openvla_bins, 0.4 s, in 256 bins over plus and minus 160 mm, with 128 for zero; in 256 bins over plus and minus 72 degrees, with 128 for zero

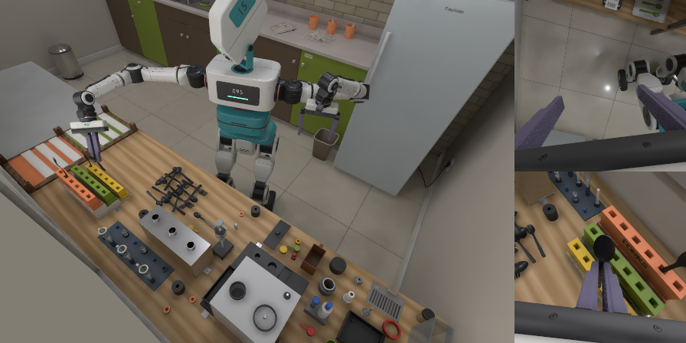R -709 -54 1129, 7 97 22, -99 10 -14, 7. L 262 -169 1171, -4 66 75, -97 -20 13, 128. Base. Camera 1016, 4 -66 -75

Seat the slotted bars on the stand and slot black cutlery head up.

78 113 115 100 157 163 0 128 128 128 128 128 128 255 128 128 128
